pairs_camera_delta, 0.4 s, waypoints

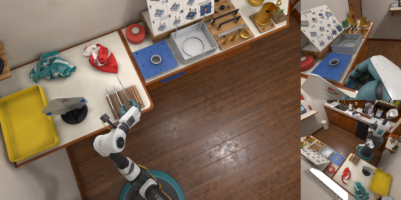R -108 20 919, -28 -44 85, 89 -45 5, 19, tips 15 30 124, 22 64 126, 4 64 125, -13 63 121, -27 65 109. Base. Camera 1133, 0 -28 -96

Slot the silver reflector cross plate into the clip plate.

position x=+12 y=+2 z=+4 rotation rx=+0.0 ry=+1.2 rz=+3.5 thumb thumb_x=+1 thumb_y=+0 thumb_z=+0 index index_x=+0 index_y=+0 index_z=+0 middle middle_x=+0 middle_y=+0 middle_z=+0 ring ring_x=+0 ring_y=+0 ring_z=+0 little little_x=+0 little_y=+0 little_z=+0 | base forward=+0 left=+0 turn_left=+0.0
